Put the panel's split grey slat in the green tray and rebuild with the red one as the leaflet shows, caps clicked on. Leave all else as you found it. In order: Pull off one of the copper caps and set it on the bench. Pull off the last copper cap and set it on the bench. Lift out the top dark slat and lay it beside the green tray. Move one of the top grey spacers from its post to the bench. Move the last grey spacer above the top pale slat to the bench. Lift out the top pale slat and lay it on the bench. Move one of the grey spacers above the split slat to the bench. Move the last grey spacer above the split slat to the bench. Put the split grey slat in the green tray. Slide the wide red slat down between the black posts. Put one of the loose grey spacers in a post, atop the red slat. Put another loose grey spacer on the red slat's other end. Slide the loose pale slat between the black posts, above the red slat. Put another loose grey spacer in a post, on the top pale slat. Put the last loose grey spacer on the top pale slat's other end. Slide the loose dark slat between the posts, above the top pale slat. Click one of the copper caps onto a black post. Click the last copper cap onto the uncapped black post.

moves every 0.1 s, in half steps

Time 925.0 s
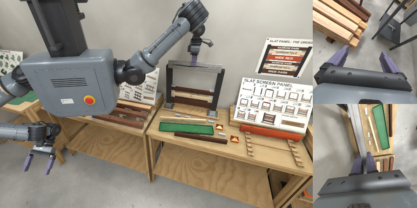C536 R556602501500600501468501405015e535520430 L342676364480559421403478508094e283608379

R479578441498494500500
R484586450498494500500
R487590453500494500500
R487590455500494500500
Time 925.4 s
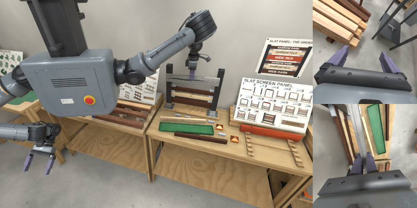C536 R552621489500600500473500404015e540528419 L342676364480559421403478508094e283608379

R485590456500494500500
R485588456500494500500
R487590455500494500500
R487590453500494500500
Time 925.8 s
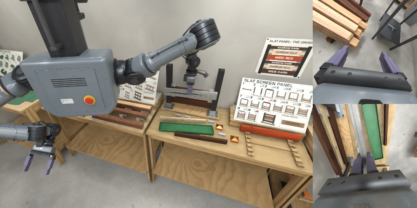C536 R549642479500600500477500403015e543535415 L342676364480559421403478508094e283608379

R487588455500494500500
R487588455500494500500
R485588456500494500500
R487584457502494500500
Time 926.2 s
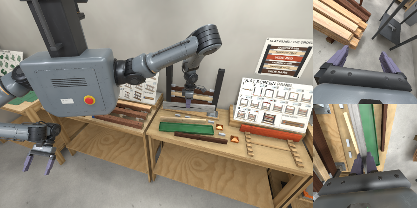C536 R546662469500600500482500402015e546540416 L342676364480559421403478508094e283608379

R491564465
R492542477500498500500
R497520490
hold
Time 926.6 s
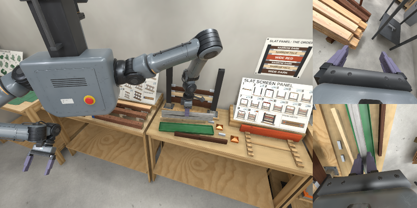C536 R544673464500600500484500401015e548544418 L342676364480559421403478508094e283608379

hold
R502514500
R500534500
R500556500
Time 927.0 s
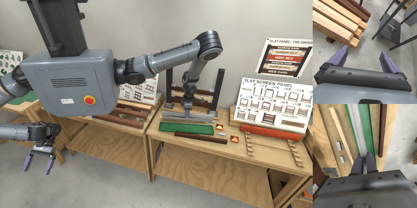C536 R544675464500600500484500401015e549546420 L342676364480559421403478508094e283608379

R500574500
R500578500
R500572500
R500554500
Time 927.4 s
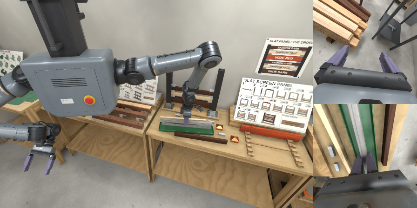C536 R544693464500600500484500401015e553559426 L342676364480559421403478508094e283608379

R500532500500498498519
R500514498
R500504498500500500500
hold
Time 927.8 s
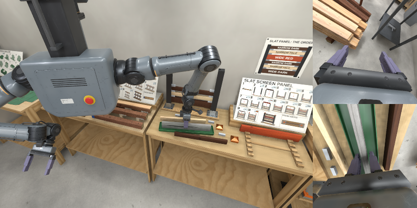C536 R544698464500600500485500401034e554563428 L342676364480559421403478508094e283608379

hold
hold
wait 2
R500478502
R502456502500500500518
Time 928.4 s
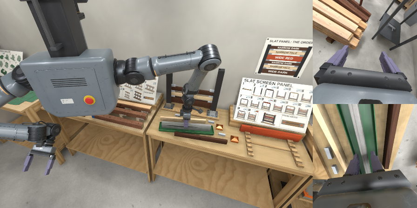C536 R544694464500600500485500401034e554561427 L342676364480559421403478508094e283608379

R512438496500500498500
R527432492
R557444487499498496500
R584460481499498492500
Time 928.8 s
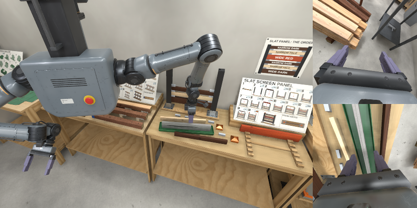C536 R553682462503600500485500401052e551549422 L342676364480559421403478508094e283608379

R598468479498498490500
R602470476498496490500
R602470476498496490500
R604470476498498490500
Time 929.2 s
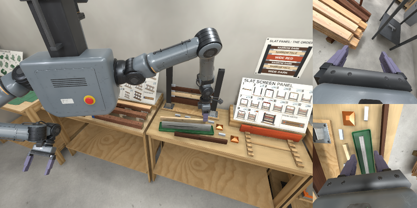C536 R573676457510599499488500401052e548543420 L342676364480559421403478508094e283608379

R604470476498498490500e497494492
R602470476498496490500
R602470476498496490500
R602470476498496490500
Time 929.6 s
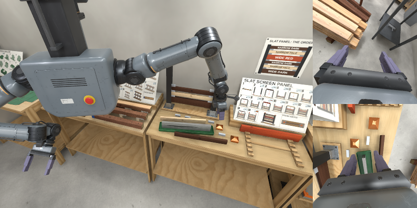C536 R597669452517598498490500400052e548543420 L342676364480559421403478508094e283608379

R602470478500498488500
R602470478500498488500
R600470477498496490500
R596470477498496490500
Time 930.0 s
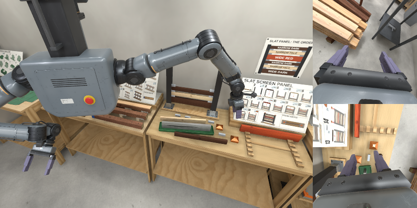C536 R622661446526597498493500400052e549545422 L342676364480559421403478508094e283608379

R576476482499498492500
R551484488499498494500
R526494496
hold
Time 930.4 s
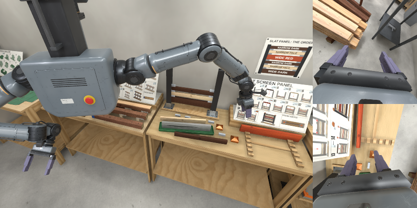C536 R632658444529596498494500400052e551549424 L342676364480559421403478508094e283608379

R500500500
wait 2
B501500499
B506498496
B516496491
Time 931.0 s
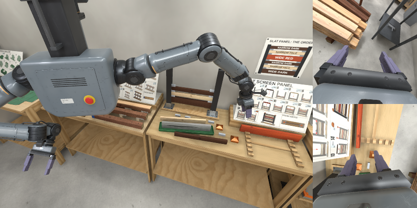C536 R632658444529596498494500400052e551549425 L341676365480558421403478509094e283608381

B528493484
B539489478
B548486473
B554484469
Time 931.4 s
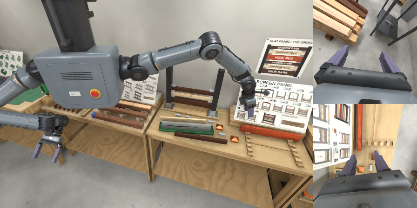C536 R637658446529596496487500401052e555549432 L342676386475559423404478515094e285607405

B558483467
B560483466
B559483466
B557483467
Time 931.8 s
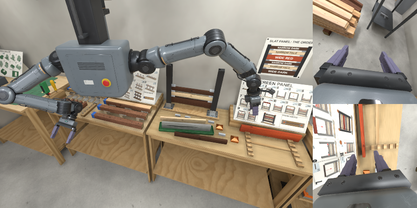C536 R645658448528596494478500402052e563549443 L346676416468559426405478524094e291608445

B552485470
B545487473
B537490478
B527493484
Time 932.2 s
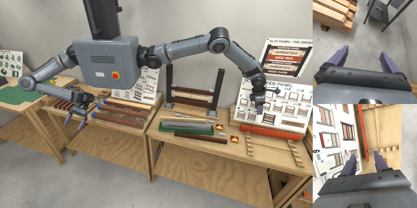C536 R654658450528596491469500405052e570549451 L353676447461559429408478533094e300608476

B516496491
hold
hold
hold
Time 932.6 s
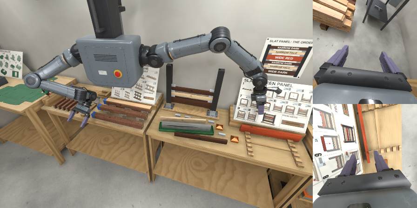C536 R655658449527596490467500406052e572549452 L354676451460559430409478534094e302608482

hold
hold
hold
hold
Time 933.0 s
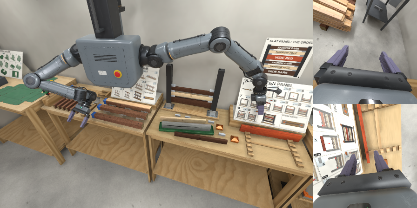C536 R655658449527596490467500406052e572549452 L354676451460559430409478534094e302608481

hold
hold
hold
hold
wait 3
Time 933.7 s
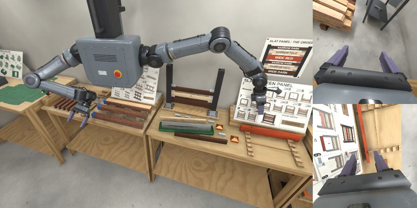C536 R655658449527596490467500406052e572549452 L354676451460559430409478534094e302608482

R504516499500500500476
R510536497
R514562496
R519580495
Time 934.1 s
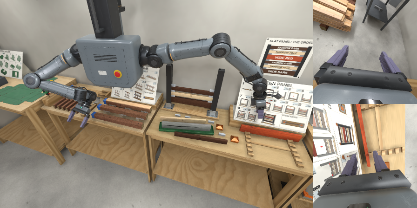C536 R657666449527596490467500406048e574556454 L354676451460559430409478534094e302608482

R523590492500498498500
R523590492
R517580493
R512566496
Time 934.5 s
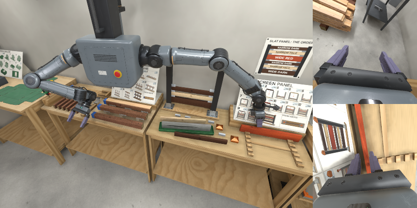C536 R662685447527596491468500405028e578575459 L354676451460559430409478534094e302608482

R508548499
R504534499
R502526498
R500522500
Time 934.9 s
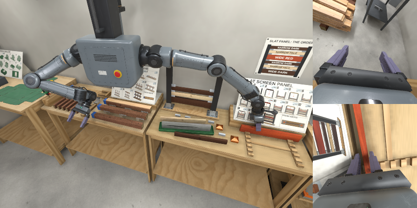C536 R663695447528596490468500405028e578585461 L354676451460559430409478534094e302608482

R500512500
R500504500
hold
R500500500500500500472
